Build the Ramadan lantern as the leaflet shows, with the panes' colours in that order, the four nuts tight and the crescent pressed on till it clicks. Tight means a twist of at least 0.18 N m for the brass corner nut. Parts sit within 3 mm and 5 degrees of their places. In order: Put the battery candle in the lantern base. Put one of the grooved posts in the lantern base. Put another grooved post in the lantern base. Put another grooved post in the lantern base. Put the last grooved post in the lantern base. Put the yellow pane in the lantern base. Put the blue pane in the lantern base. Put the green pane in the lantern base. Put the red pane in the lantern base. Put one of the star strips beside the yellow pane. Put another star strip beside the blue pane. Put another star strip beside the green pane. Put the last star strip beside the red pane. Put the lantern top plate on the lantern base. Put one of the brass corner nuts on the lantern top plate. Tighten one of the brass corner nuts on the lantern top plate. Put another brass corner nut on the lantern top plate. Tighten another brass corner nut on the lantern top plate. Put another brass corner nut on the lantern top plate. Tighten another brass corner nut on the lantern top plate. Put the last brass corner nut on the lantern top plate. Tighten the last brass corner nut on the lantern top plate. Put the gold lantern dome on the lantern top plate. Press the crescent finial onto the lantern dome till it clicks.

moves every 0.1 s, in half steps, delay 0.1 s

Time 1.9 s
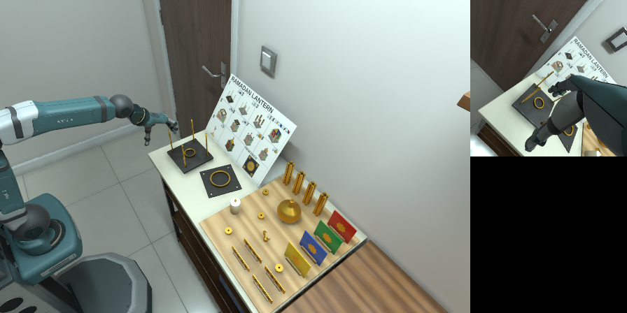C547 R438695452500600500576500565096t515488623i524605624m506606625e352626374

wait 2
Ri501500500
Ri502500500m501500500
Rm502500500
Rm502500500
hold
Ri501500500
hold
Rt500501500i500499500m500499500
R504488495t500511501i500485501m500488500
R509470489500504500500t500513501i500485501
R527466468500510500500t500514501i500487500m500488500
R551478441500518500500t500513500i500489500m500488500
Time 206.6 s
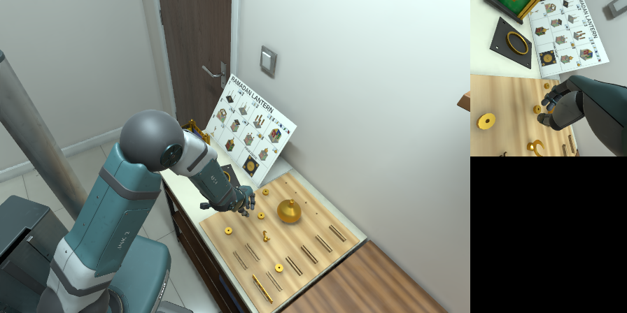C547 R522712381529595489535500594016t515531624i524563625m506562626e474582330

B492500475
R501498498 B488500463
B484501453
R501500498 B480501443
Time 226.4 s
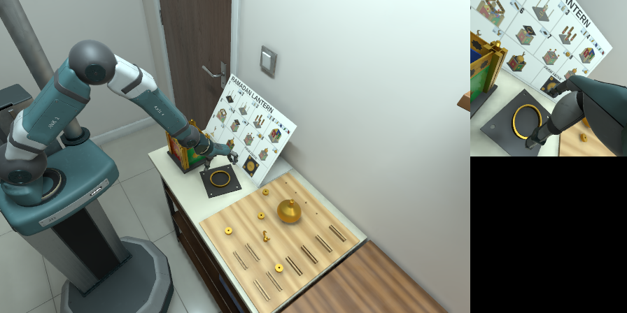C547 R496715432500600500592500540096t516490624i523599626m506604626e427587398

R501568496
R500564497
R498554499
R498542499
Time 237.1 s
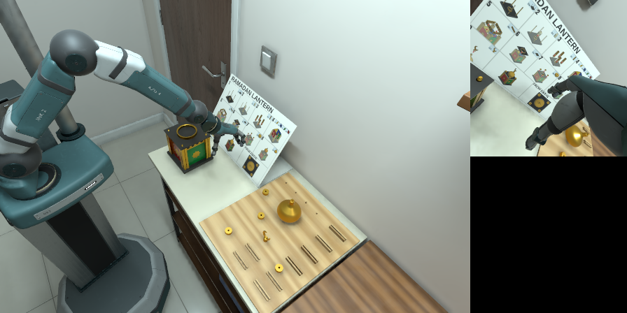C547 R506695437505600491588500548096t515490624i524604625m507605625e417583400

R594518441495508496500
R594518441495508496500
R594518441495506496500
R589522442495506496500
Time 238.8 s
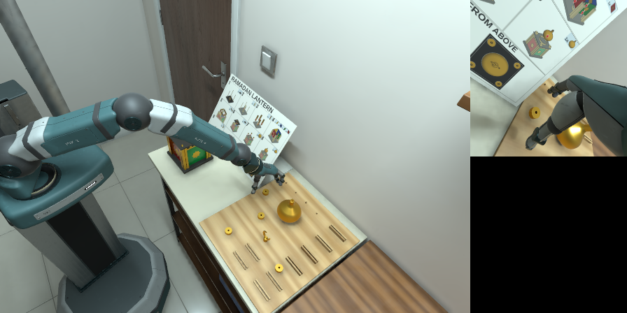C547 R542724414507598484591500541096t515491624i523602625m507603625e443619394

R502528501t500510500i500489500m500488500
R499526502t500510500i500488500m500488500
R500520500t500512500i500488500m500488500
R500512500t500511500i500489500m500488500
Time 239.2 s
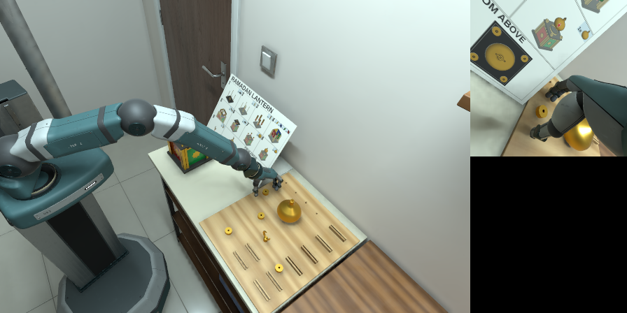C547 R542730415507599484591500541067t515505625i523586626m506587625e445624394

Rt500510500i500490500m500489500
R498502499t500509500i500495500m500495500
Rt500502500i500495500m500496500
Rt500503500
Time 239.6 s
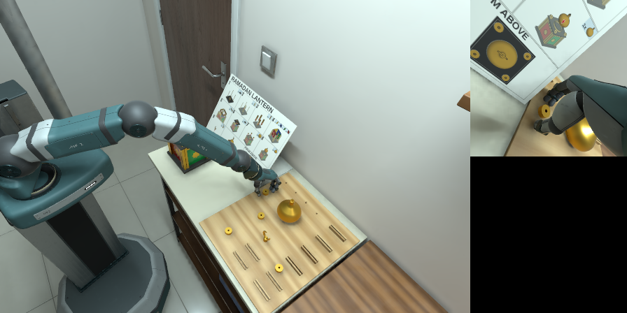C547 R542731415507599484591500541041t515518625i523575626m506574625e445625394

Rt500502499m500497499
Rt501510498i500493499m500494499
Rt501516496i500490498m500491498
Rt501518496i499489498m500491498
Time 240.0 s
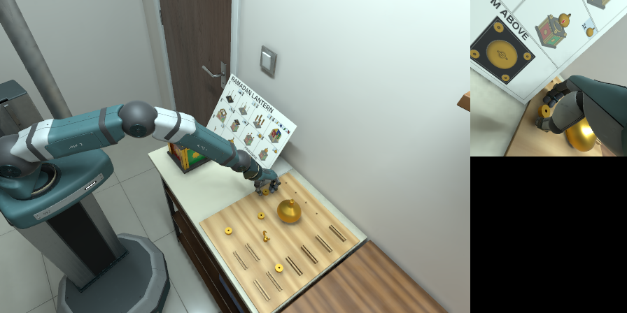C547 R542732415507599484591500541029t516525623i523570625m506569625e445625394

Rt501514497i499491498m500492498
Rt500505499i500495499m500496499
R500498500t500507499i500494499m500495499
R500484500t501508498
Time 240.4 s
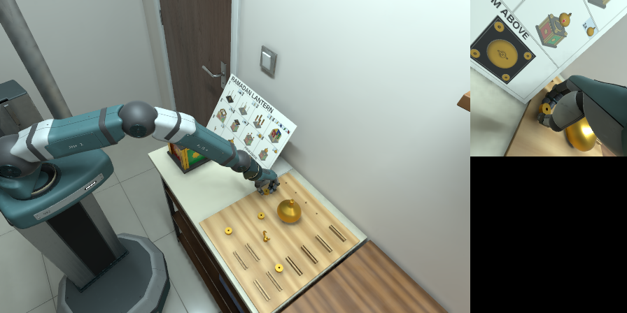C547 R542732415507599484591500541019t516531623i524566624m507565624e445625394

R497468500t501511497i499493499m499493498
R488450508500498500500t501512496i499492498m499493498
R472442520500496500500t501513496
R450442539500492500500t501514496i499491498m500493498
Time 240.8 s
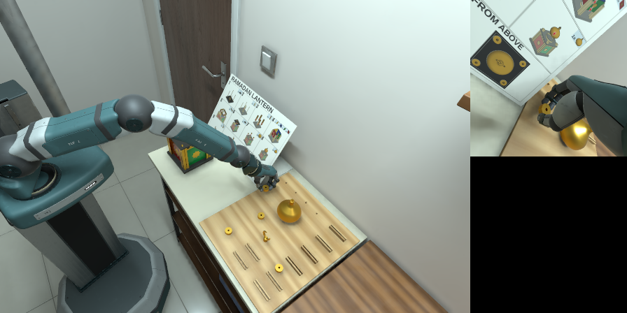C547 R540725416507599484591500541018t516531623i524564625m506563624e443620394

R431448552500490500500t502515495m500492497
R422454560500488500500
R419454563499486502500t502516495i498490497
R419454563499486502500
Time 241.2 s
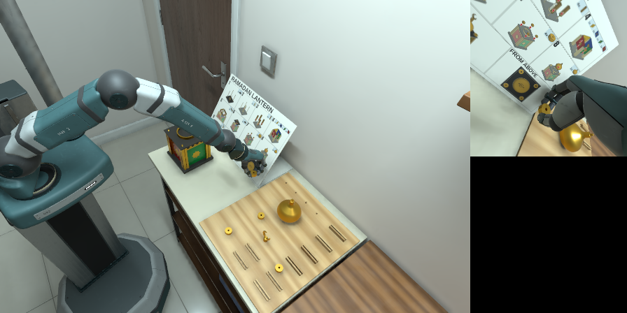C547 R527714426509598485588499548017t516532623i525564625m506563624e436605398

R419454563499486502500
R418454564502486501500
R418454564500484503500
R418454564499484502500
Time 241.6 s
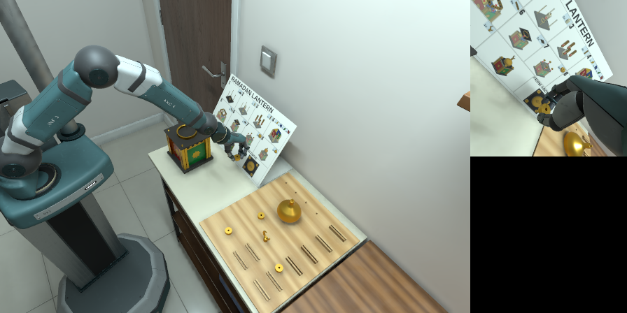C547 R510705438511598486582499557017t516531623i524564625m506563624e426592402

R420452565499484502500
R418454564500484500500
R418454564500482500500
R422458562499482502500
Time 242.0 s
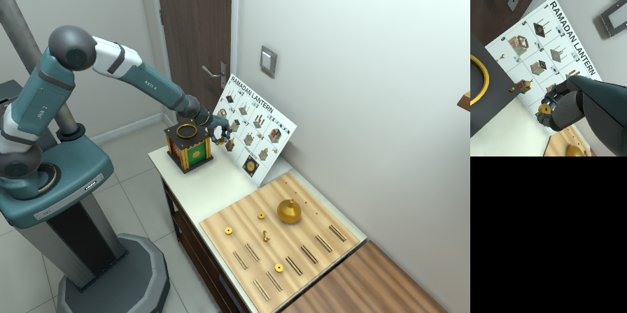C547 R494696451513598487575499567017t516531623i524564625m506563624e415583405

R429464558500484503500
R448492542500490503500
R471516525502494501500
R487520512
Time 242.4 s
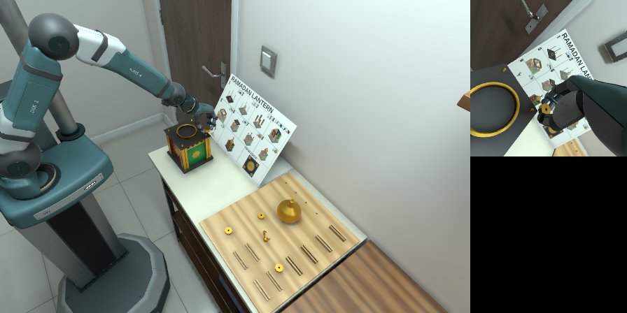C547 R482691460513598488568500573017t516531623i524564625m506563624e406577407

hold
hold
hold
R502504501500502503500
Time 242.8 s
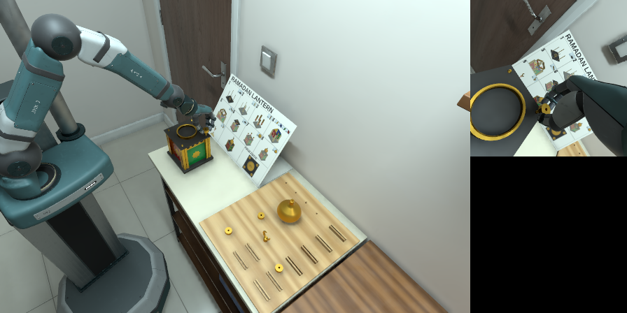C547 R481693461513599489568499574017t516531623i524564625m506563624e407578408

R502510501502504504500
R500512500503504503500
R500510500
R500510500
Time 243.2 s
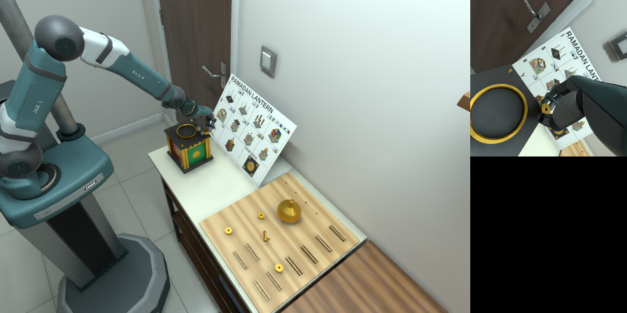C547 R481695462511599489569500572017t516531623i524564625m506563624e408579409

R500512500500500500500
hold
hold
R501504498505508504500
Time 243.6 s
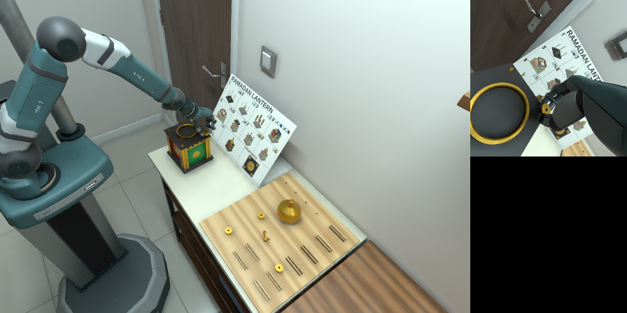C547 R481696462511599490569500572017t516531623i524563625m506562624e408580409

R503504497509518508500
R504504495518534516500
R505504494527546521500
R505504491533554520500
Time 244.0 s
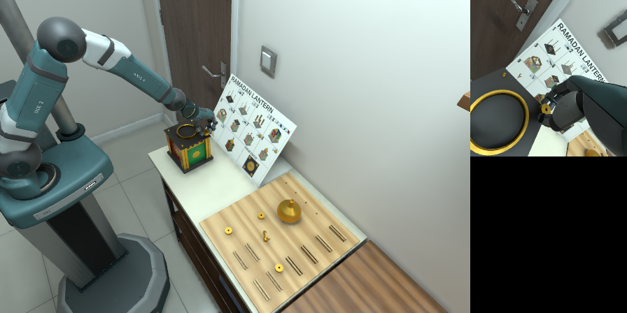C547 R481696461503600498580499560017t516531623i524563625m506562624e409580409

R504504490534556519500t501517494m500494498
R501504490537554516500
R501504490538550511500
R499504492532540506500
